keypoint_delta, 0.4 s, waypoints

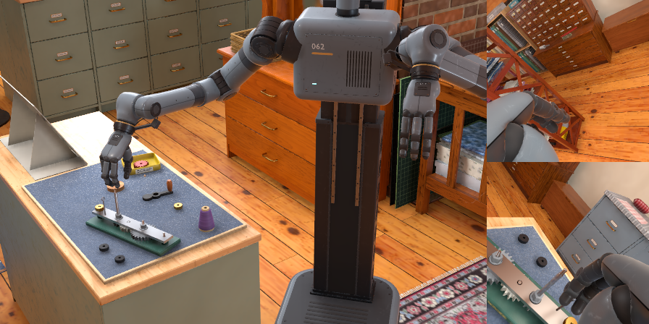R -392 948 1776, -1 100 0, -49 0 -87, 38, tips 17 20 123, 26 73 125, 6 74 125, -13 40 67. L 352 657 1373, 1 100 0, 28 0 96, 96, tips 17 13 122, 29 -106 123, 6 -107 125, -18 -107 121. Base. Camera 1094, -1 45 89, 100 3 0

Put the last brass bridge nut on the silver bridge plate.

R565539520472499510532499486t500500500i500500500m500500500r500500500 L500500499 B500500500
